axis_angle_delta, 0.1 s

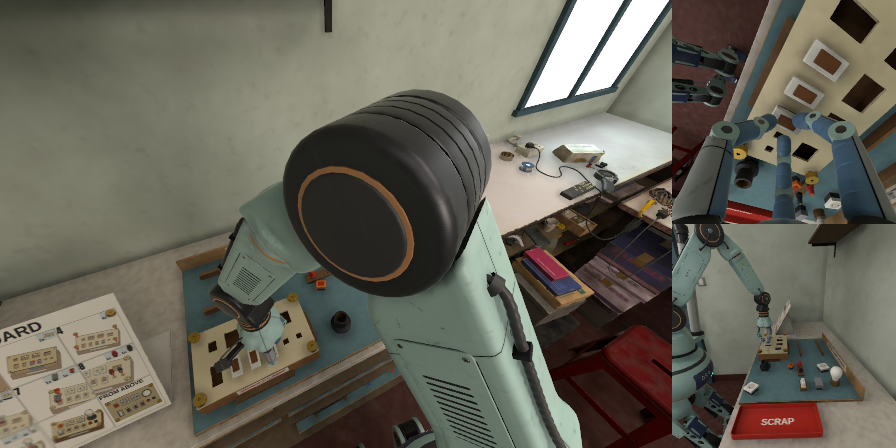R 326 237 104, 2 -1 -100, 100 7 1, 22, tips 0 -18 147, 18 10 147, -17 9 147. Base. Camera 50 180 732, 67 -26 -70, -36 -93 0

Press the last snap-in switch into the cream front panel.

position: 0.3 0.0 0.0; rotation: 0.37 0.93 0.08 0.4; gripper: 1.3; thumb: 0.0 0.5 0.0; index: -0.5 -0.2 0.0; middle: 0.5 -0.3 0.0
base: 0.0 0.0 0.0
